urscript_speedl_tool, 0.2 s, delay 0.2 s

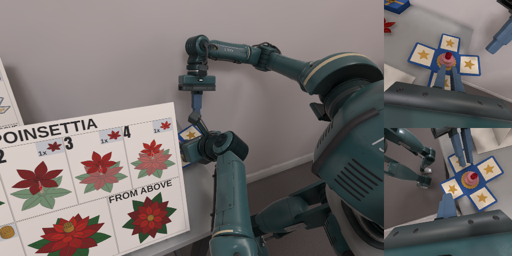R 59 461 605, 7 86 -50, -94 -11 -32, 0. L 23 491 489, -46 62 63, 81 0 59, 13. Base. Camera 539, 6 65 75, 100 -10 0

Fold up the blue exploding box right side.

speedl(in_tool([0.018, -0.043, 0.034, 0.21, -0.02, -0.44]), a=5) # right
rq_move(246) # right
speedl(in_tool([0.000, 0.000, 0.000, 0.00, 0.00, 0.00]), a=5) # left
rq_move(226) # left
set_base([0.000, 0.000, 0.00])
